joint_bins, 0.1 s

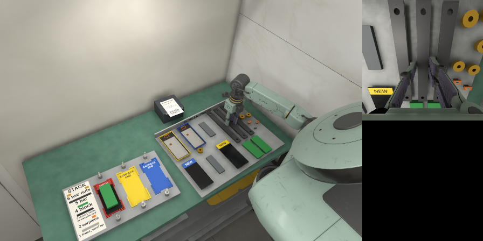R joints 78 93 -85 97 -86 95 17, 684 -260 37, 0 0 -100, 4 -100 0, 29. Torso joints 588. Base. Camera 62 479 1021, 56 -39 -73, -53 -84 4

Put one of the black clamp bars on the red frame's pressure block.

128 128 128 128 128 128 128 51 128 128 128 128
